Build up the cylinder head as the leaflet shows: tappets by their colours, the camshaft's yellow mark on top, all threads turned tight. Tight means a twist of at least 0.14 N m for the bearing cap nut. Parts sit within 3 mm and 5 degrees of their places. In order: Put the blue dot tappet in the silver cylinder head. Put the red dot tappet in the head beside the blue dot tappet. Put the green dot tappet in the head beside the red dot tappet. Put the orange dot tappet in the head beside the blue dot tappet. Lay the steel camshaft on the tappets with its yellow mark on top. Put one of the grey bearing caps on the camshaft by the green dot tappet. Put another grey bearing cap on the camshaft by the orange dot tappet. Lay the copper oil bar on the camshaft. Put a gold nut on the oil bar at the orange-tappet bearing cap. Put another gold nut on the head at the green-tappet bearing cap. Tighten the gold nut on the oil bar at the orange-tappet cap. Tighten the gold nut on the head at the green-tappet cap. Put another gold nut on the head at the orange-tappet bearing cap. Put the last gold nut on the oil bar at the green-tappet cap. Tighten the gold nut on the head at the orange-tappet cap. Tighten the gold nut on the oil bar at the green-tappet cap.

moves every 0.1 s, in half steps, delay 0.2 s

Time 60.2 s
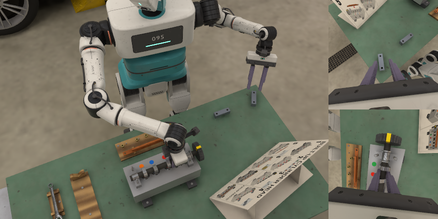C557 R505807383497600508537508408021e439738410 L605818480489588453401497517043e570786568

hold
hold
hold
hold
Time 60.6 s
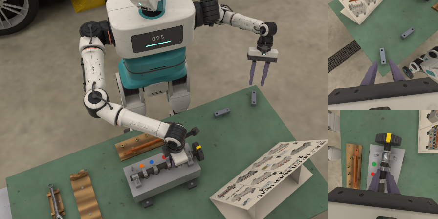C557 R505807383497600508537508408021e439738410 L608817485492589455401500516043e568784570

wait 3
L500512494
L499524490
L497538484
L497546480
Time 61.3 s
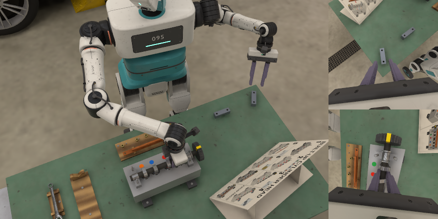C557 R505807383497600508537508408021e439738410 L607818485493589455401500516043e569784570

L496546478
L497540482
L497528486
L499518492
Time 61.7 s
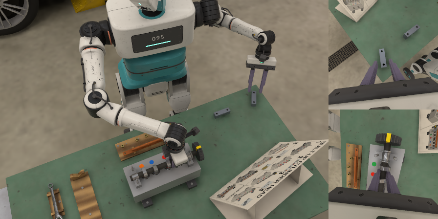C557 R505807383497600508537508408021e439738410 L607828480492589455401500516043e567787568

L500510496
hold
hold
hold
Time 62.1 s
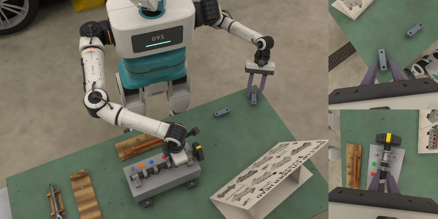C557 R505807383497600508537508408021e439738410 L606832478492589455401500516043e567788567

R500490500500500500500
hold
hold
hold
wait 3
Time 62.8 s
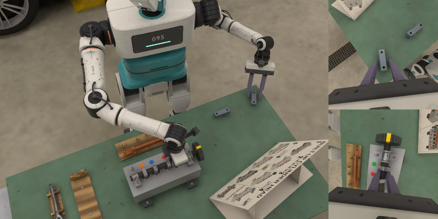C557 R505807383497600508537509408021e439738410 L606832478492589455401500516043e567788567

hold
R500498502500500500510 L500500500500500500460
R500498502500500500508 L500500500500500500460
L500500500500500500460
hold
L500500502500500500474
hold
